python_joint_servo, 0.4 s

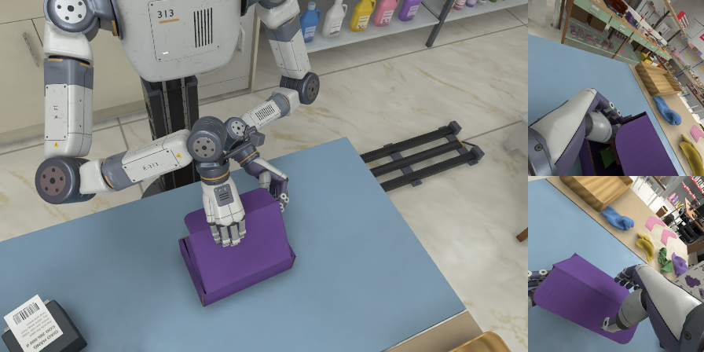R joints 49 22 -55 113 33 -106 63, 494 -45 1026, -18 2 -98, 98 0 -18, 78, tips 15 0 125, 21 93 126, 4 93 125, -13 93 122, -26 92 108. L joints 10 22 -60 117 137 91 -14, 477 90 950, 87 -33 -36, -24 -93 26, 1, tips 15 -37 124, 21 -51 125, 4 -54 125, -12 -49 121, -27 -49 109. Torso joints 801. Base. Camera 916 -237 1856, -49 31 -81, 42 90 9
right.servo_j([0.860, 0.380, -0.962, 1.980, 0.572, -1.844, 1.097])
right.gripper.move(0.078)
right.move_thumb(0.015, 0.000, 0.125)
right.move_index(0.021, 0.093, 0.126)
right.move_middle(0.004, 0.093, 0.125)
right.move_ring(-0.013, 0.093, 0.122)
right.move_little(-0.026, 0.092, 0.108)
left.servo_j([0.167, 0.384, -1.042, 2.050, 2.388, 1.581, -0.248])
left.gripper.move(0.001)
left.move_thumb(0.015, -0.037, 0.124)
left.move_index(0.021, -0.051, 0.125)
left.move_middle(0.004, -0.054, 0.125)
left.move_ring(-0.012, -0.049, 0.121)
left.move_little(-0.027, -0.049, 0.109)
torso.move(0.801)
base.move(0.000, 0.000, 0.000)

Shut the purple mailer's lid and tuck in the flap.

right.servo_j([0.831, 0.364, -1.005, 1.948, 0.543, -1.807, 1.076])
right.gripper.move(0.070)
right.move_thumb(0.015, 0.007, 0.125)
right.move_index(0.021, 0.088, 0.126)
right.move_middle(0.004, 0.089, 0.125)
right.move_ring(-0.013, 0.090, 0.122)
right.move_little(-0.028, 0.092, 0.108)
left.servo_j([0.167, 0.386, -1.041, 2.049, 2.397, 1.574, -0.247])
left.gripper.move(0.000)
left.move_thumb(0.015, -0.038, 0.124)
left.move_index(0.021, -0.050, 0.126)
left.move_middle(0.004, -0.053, 0.125)
